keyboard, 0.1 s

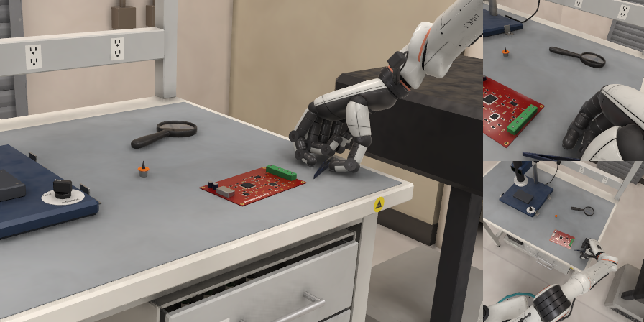R 167 430 1185, -23 91 -34, -83 0 56, 13, tips 24 42 154, 25 91 156, 9 61 106, -14 57 94, -31 55 85. Camera 428, 2 33 94, 100 -5 0

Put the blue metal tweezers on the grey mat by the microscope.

> x1 index 0 -3 1
